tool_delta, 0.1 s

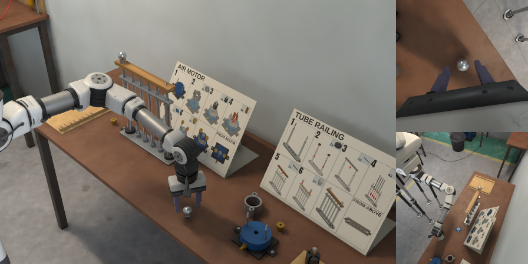R -38 1072 1091, 0 100 0, -96 0 -26, 58. Base. Camera 1117, 0 58 81, 100 0 0

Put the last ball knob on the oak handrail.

R499501518
